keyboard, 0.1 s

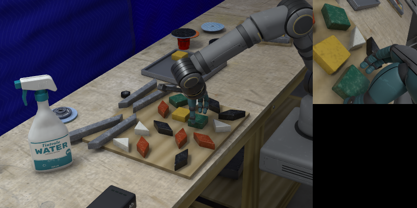R 91 759 1276, 0 100 0, 47 0 88, 54, tips 13 6 105, 20 73 106, 5 73 105. Base. Camera 802, -2 49 87, 100 4 0

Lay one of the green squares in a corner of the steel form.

> f3
